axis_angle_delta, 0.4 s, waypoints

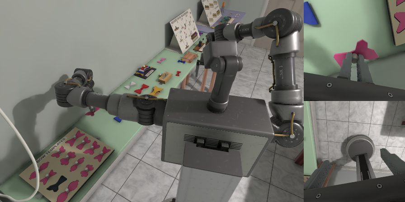R 456 12 1310, 0 0 -100, 0 -100 0, 110. L 347 697 1017, 7 6 -100, -56 83 1, 13. Base. Camera -519 110 1953, 73 16 -66, 21 -98 0

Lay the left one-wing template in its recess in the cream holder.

right position: 0.0 -0.1 0.0
left position: -15.1 -0.1 0.0; rotation: -0.35 0.30 -0.89 1.2; gripper: 0.0
base: 0.0 0.0 0.0
